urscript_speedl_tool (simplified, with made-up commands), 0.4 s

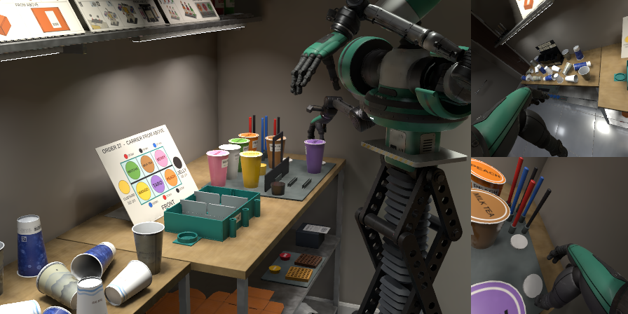R 357 638 2611, -1 100 1, -36 -1 93, 76, tips 15 1 124, 24 92 126, 6 92 125, -9 40 66, -21 39 60. L 197 224 1478, 0 100 0, 93 0 37, 96, tips 15 12 123, 21 -106 124, 4 -106 125, -13 -107 122, -28 -104 102. Base. Camera 754, 0 26 97, 100 1 0

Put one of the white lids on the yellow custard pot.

right: speedl(in_tool([-0.012, 0.002, 0.118, 0.00, 0.00, 0.02]), a=5)
right: rq_move(53)
right: set_thumb([0.000, 0.000, 0.000])
right: set_index([0.000, 0.000, 0.000])
right: set_middle([0.000, 0.000, 0.000])
right: set_ring([0.000, 0.000, 0.000])
right: set_little([0.000, 0.000, 0.000])
left: speedl(in_tool([0.000, 0.000, 0.000, 0.00, 0.00, 0.00]), a=5)
left: rq_move(0)
left: set_thumb([0.000, 0.000, 0.000])
left: set_index([0.000, 0.000, 0.000])
left: set_middle([0.000, 0.000, 0.000])
left: set_ring([0.000, 0.000, 0.000])
left: set_little([0.000, 0.000, 0.000])
set_base([0.000, 0.000, 0.000])
